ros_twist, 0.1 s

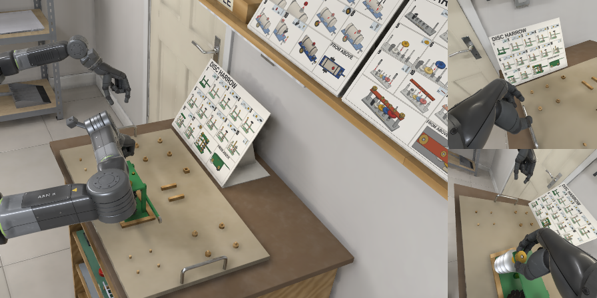R 483 51 149, -1 0 -100, 72 69 0, 18, tips 14 30 124, 24 63 125, 6 64 125, -10 40 64, -21 40 57. L 595 350 184, 0 -43 -90, -100 1 0, 22, tips 16 -21 124, 15 -73 126, 6 -43 74, -10 -40 66, -21 -39 59. Base. Camera 64 -1255 1157, 43 70 -56, 88 -46 9

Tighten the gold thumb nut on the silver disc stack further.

right_twist: {linear: {x: -0.001, y: 0.004, z: -0.001}, angular: {x: 0.01, y: 0.01, z: -0.31}}
right_gripper: {position: 0.003}
right_thumb: {thumb_x: 0.000, thumb_y: 0.000, thumb_z: 0.000}
right_index: {index_x: -0.002, index_y: -0.008, index_z: -0.013}
right_middle: {middle_x: 0.000, middle_y: 0.000, middle_z: 0.000}
right_ring: {ring_x: 0.000, ring_y: 0.000, ring_z: -0.013}
right_little: {little_x: 0.001, little_y: 0.010, little_z: -0.013}
left_twist: {linear: {x: 0.000, y: 0.000, z: 0.000}, angular: {x: 0.00, y: 0.00, z: 0.00}}
left_gripper: {position: 0.022}
left_thumb: {thumb_x: 0.000, thumb_y: 0.000, thumb_z: 0.000}
left_index: {index_x: 0.000, index_y: 0.000, index_z: 0.000}
left_middle: {middle_x: 0.000, middle_y: 0.000, middle_z: 0.000}
left_ring: {ring_x: 0.000, ring_y: 0.000, ring_z: 0.000}
left_little: {little_x: 0.000, little_y: 0.000, little_z: 0.000}
cmd_vel: {linear: {x: 0.000, y: 0.000}, angular: {z: 0.00}}
